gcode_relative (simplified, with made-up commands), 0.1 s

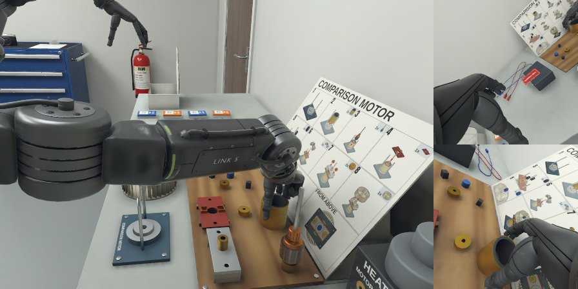R 706 -58 903, 0 0 -100, 65 76 0, 76, tips 13 -5 104, 20 83 105, 6 84 105, -8 34 56, -18 33 50. L 384 421 1169, 0 0 -100, -100 0 0, 81, tips 13 10 103, 18 -89 104, 3 -90 105, -11 -90 102, -24 -88 86. Base. Camera 487 -562 1266, 16 90 -40, 99 -16 4

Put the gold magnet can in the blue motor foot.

T1 G91 G1 X0.0 Y0.0 Z0.0 A0.0 B0.0 C0.0 S74.0
T1 M100 (thumb) 0.0 3.1 0.0
T1 M100 (index) 0.0 -2.1 0.0
T1 M100 (middle) 0.0 -2.5 0.0
